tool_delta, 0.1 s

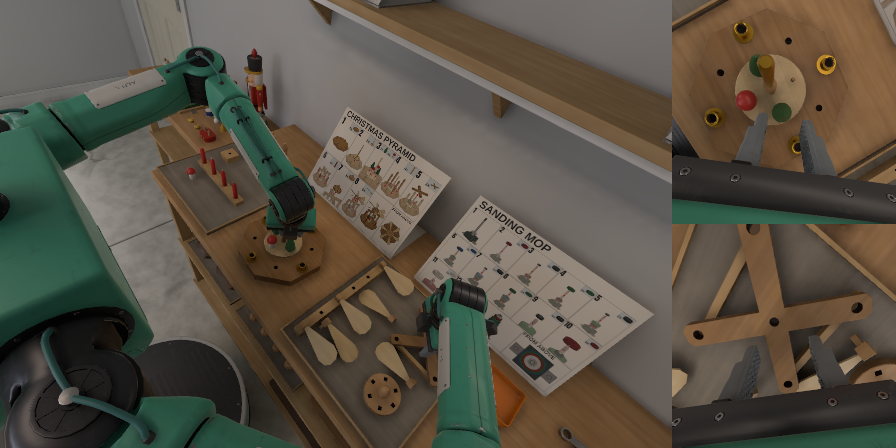R 318 716 287, 0 100 1, -6 1 -100, 52. L -26 636 521, -1 93 36, 100 0 3, 34. Base. Camera 773, 11 74 66, 99 -14 0

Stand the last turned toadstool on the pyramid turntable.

R500500500500500500500 L513497461500500501500 B500500500
